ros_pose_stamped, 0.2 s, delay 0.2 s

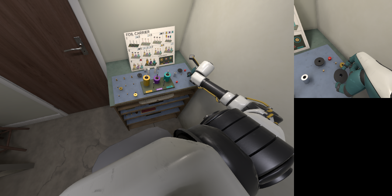R 428 -582 95, 35 13 -93, 35 -94 1, 23, tips 15 21 124, 15 73 125, 7 45 63, -10 43 56, -22 42 51. Base. Camera 56 -35 672, 47 -22 -86, -42 -91 0
pose: {position: {x: 0.4278, y: -0.5824, z: 0.0953}, orientation: {x: -0.966, y: -0.175, z: -0.189, w: 0.031}}
gripper: {position: 0.0228}
thumb: {thumb_x: 0.0145, thumb_y: 0.0212, thumb_z: 0.1241}
index: {index_x: 0.0151, index_y: 0.0730, index_z: 0.1251}
middle: {middle_x: 0.0066, middle_y: 0.0449, middle_z: 0.0627}
ring: {ring_x: -0.0101, ring_y: 0.0434, ring_z: 0.0556}
little: {little_x: -0.0220, little_y: 0.0418, little_z: 0.0506}
base: {forward: 0.0000, left: 0.0000, turn_left: 0.000}

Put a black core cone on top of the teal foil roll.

pose: {position: {x: 0.4516, y: -0.5298, z: 0.1307}, orientation: {x: -0.929, y: -0.316, z: -0.182, w: 0.063}}
gripper: {position: 0.0077}
thumb: {thumb_x: 0.0161, thumb_y: 0.0317, thumb_z: 0.1222}
index: {index_x: 0.0163, index_y: 0.0620, index_z: 0.1232}
middle: {middle_x: 0.0066, middle_y: 0.0449, middle_z: 0.0626}
ring: {ring_x: -0.0102, ring_y: 0.0437, ring_z: 0.0554}
little: {little_x: -0.0216, little_y: 0.0418, little_z: 0.0505}
